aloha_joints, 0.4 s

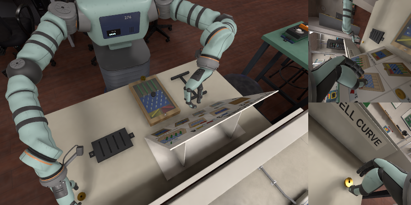R joints 90 52 -75 46 97 -55 33, 761 -326 51, 0 1 -100, 100 -1 0, 38, tips 13 14 105, 17 64 106, 3 65 106. L joints 90 57 -48 90 103 -77 -9, 651 124 224, 46 12 -88, -26 96 0, 14, tips 12 -26 105, 18 -52 105, 4 -52 105. Torso joints 149. Base. Camera 868 -126 653, -51 23 -83, 35 93 4
[1.575, 0.989, -0.832, 1.578, 1.800, -1.346, -0.165, 0.17, 0.012, -0.026, 0.105, 0.018, -0.052, 0.105, 0.004, -0.052, 0.105, 1.564, 0.908, -1.308, 0.807, 1.696, -0.954, 0.569, 0.47, 0.013, 0.014, 0.105, 0.017, 0.064, 0.106, 0.003, 0.065, 0.106, 0.149, 0.000, 0.000, 0.000]

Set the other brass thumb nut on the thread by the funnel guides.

[1.574, 0.989, -0.832, 1.578, 1.800, -1.345, -0.166, 0.16, 0.012, -0.026, 0.105, 0.018, -0.052, 0.105, 0.004, -0.052, 0.105, 1.547, 0.895, -1.310, 0.797, 1.676, -0.926, 0.561, 0.47, 0.012, 0.015, 0.105, 0.017, 0.064, 0.106, 0.003, 0.065, 0.106, 0.149, 0.000, 0.000, 0.000]
